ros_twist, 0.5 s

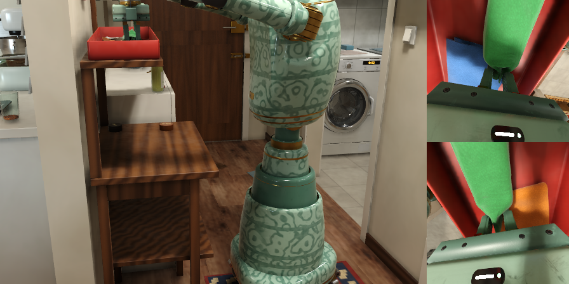R 587 -42 1169, -3 -1 -100, 100 2 -3, 22. L 586 147 1170, -1 -1 -100, -100 0 1, 20. Base. Camera 609 1613 1324, -18 -93 -31, -98 19 0

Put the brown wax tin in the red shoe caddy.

right_twist: {linear: {x: -0.001, y: -0.003, z: 0.013}, angular: {x: -0.01, y: -0.02, z: 0.00}}
right_gripper: {position: 0.060}
left_twist: {linear: {x: 0.001, y: 0.002, z: 0.010}, angular: {x: 0.02, y: 0.00, z: 0.00}}
left_gripper: {position: 0.059}
cmd_vel: {linear: {x: 0.000, y: 0.000}, angular: {z: 0.000}}
